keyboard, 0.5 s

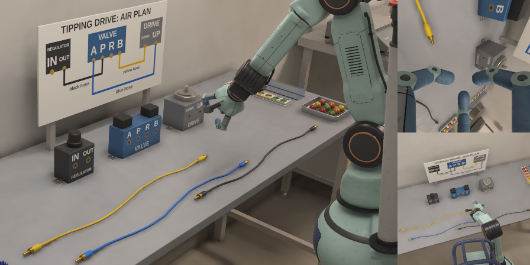R 125 765 1843, -29 73 62, -12 -67 73, 29, tips 0 -23 133, 19 11 133, -19 11 133. Base. Camera 1769, 4 41 91, 100 -9 0

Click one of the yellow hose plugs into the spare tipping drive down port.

> a22 f36 s2 k3 e32 j12
